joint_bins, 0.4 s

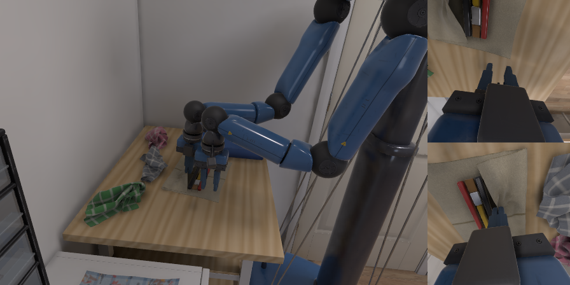R joints -21 18 78 -2 -93 -57, 532 -54 37, 6 -1 -100, 97 -22 6, 2. L joints -19 7 99 0 -106 -83, 456 87 69, 0 0 -100, -98 21 0, 28. Torso joints 780. Base. Camera 480 828 583, -3 -90 -44, -100 0 6

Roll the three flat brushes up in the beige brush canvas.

119 112 161 114 129 134 0 129 128 129 128 127 127 77 128 128 128 128
